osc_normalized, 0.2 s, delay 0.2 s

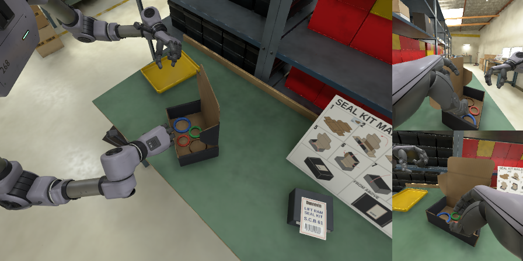R 400 -78 177, -9 57 -81, 88 43 20, 26, tips 15 26 124, 22 67 125, 5 68 125, -13 67 122, -33 68 109. L 424 175 257, -3 -78 -63, -80 39 -45, 42, tips 15 -7 119, 24 -86 121, 5 -44 74, -11 -40 66, -27 -38 59. Base. Camera 578 -477 841, -6 52 -85, 100 1 -6

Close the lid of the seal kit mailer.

[0.000, 0.000, 0.000, 0.000, 0.000, 0.000, 0.44, 0.000, 0.000, 0.000, 0.000, 0.000, 0.000, 0.000, 0.000, 0.000, 0.000, 0.000, 0.000, 0.000, 0.000, 0.000, 0.000, 0.000, 0.000, 0.000, 0.000, 0.000, 0.12, 0.000, 0.000, 0.000, 0.000, 0.000, 0.000, 0.000, 0.000, 0.000, 0.000, 0.000, 0.000, 0.000, 0.000, 0.000, -0.063, 0.313, -0.105]
